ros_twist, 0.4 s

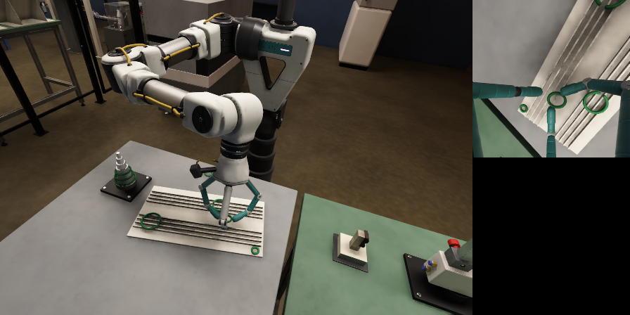R 568 72 23, 26 7 -96, -92 -27 -27, 34, tips 0 -23 168, 21 12 168, -20 12 168. Camera 888 196 530, -73 -26 -63, -39 92 8

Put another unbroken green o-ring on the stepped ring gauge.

twist: {linear: {x: -0.009, y: -0.190, z: 0.072}, angular: {x: -0.05, y: 0.21, z: 0.00}}
gripper: {position: 0.033}
thumb: {thumb_x: 0.000, thumb_y: 0.000, thumb_z: 0.000}
index: {index_x: 0.000, index_y: 0.000, index_z: 0.000}
middle: {middle_x: 0.000, middle_y: 0.000, middle_z: 0.000}
